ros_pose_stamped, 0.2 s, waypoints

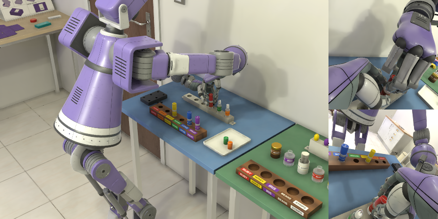R 499 -87 910, 0 0 -100, -65 76 0, 15, tips 15 31 124, 24 62 125, 6 62 125, -10 40 66. L 503 -82 869, -33 -78 -53, -92 38 0, 14, tips 15 -31 124, 24 -60 125, 7 -60 126, -10 -43 56. Base. Camera -742 -1316 1868, 53 68 -51, 78 -63 -3
right_pose: {position: {x: 0.4988, y: -0.0873, z: 0.9101}, orientation: {x: 0.348, y: -0.938, z: -0.002, w: 0.002}}
right_gripper: {position: 0.0154}
right_thumb: {thumb_x: 0.0150, thumb_y: 0.0315, thumb_z: 0.1244}
right_index: {index_x: 0.0240, index_y: 0.0620, index_z: 0.1251}
right_middle: {middle_x: 0.0064, middle_y: 0.0617, middle_z: 0.1252}
right_ring: {ring_x: -0.0098, ring_y: 0.0402, ring_z: 0.0655}
left_pose: {position: {x: 0.5029, y: -0.0822, z: 0.8691}, orientation: {x: 0.486, y: -0.728, z: 0.268, w: 0.403}}
left_gripper: {position: 0.0139}
left_thumb: {thumb_x: 0.0151, thumb_y: -0.0309, thumb_z: 0.1237}
left_index: {index_x: 0.0240, index_y: -0.0596, index_z: 0.1253}
left_middle: {middle_x: 0.0070, middle_y: -0.0600, middle_z: 0.1259}
left_ring: {ring_x: -0.0099, ring_y: -0.0431, ring_z: 0.0560}
base: {forward: 0.0000, left: 0.0000, turn_left: 0.000}

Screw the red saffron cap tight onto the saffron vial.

right_pose: {position: {x: 0.5000, y: -0.0883, z: 0.9100}, orientation: {x: 0.210, y: -0.978, z: 0.000, w: -0.003}}
right_gripper: {position: 0.0004}
right_thumb: {thumb_x: 0.0160, thumb_y: 0.0428, thumb_z: 0.1206}
right_index: {index_x: 0.0232, index_y: 0.0576, index_z: 0.1233}
right_middle: {middle_x: 0.0063, middle_y: 0.0549, middle_z: 0.1225}
right_ring: {ring_x: -0.0098, ring_y: 0.0402, ring_z: 0.0626}
left_pose: {position: {x: 0.5028, y: -0.0822, z: 0.8693}, orientation: {x: 0.486, y: -0.727, z: 0.268, w: 0.403}}
left_gripper: {position: 0.0000}
left_thumb: {thumb_x: 0.0164, thumb_y: -0.0419, thumb_z: 0.1204}
left_index: {index_x: 0.0228, index_y: -0.0536, index_z: 0.1233}
left_middle: {middle_x: 0.0066, middle_y: -0.0548, middle_z: 0.1241}
base: {forward: 0.0001, left: -0.0001, turn_left: 0.000}
